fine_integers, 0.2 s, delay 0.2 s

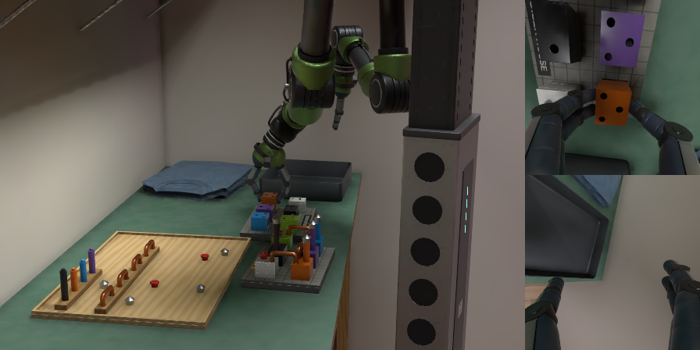R 320 -512 1094, 48 -57 -67, 43 -51 74, 126, tips 0 -75 146, 12 74 147, -12 74 147. L 383 -203 881, -2 0 -100, 97 26 -2, 35, tips 0 26 145, 12 -26 146, -12 -26 146. Base. Camera -454 1718 1481, 39 -88 -25, -91 -41 0
31970,-51238,109433,21907,7985,3591,12610,0,-7489,14557,1152,7372,14670,-1152,7372,14670,38264,-20300,88080,-19103,-24798,164,3473,0,2569,14542,1152,-2610,14607,-1151,-2616,14629,0,0,0

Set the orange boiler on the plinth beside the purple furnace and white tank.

31975,-51230,109431,21912,7986,3592,12610,0,-7483,14560,1152,7360,14675,-1151,7360,14675,38569,-20343,87685,-19102,-24799,159,1984,0,1166,14176,1151,-1400,14259,-1152,-1309,14265,-3,2,0
